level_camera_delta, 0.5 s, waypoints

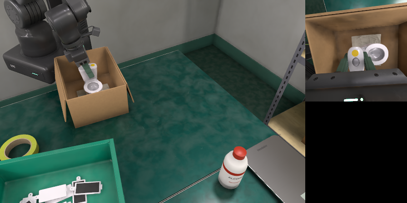R -239 587 770, 22 97 9, 37 0 -93, 36. Camera 1434, 0 70 72, 100 0 0

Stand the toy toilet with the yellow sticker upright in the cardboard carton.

R500507500500500500494
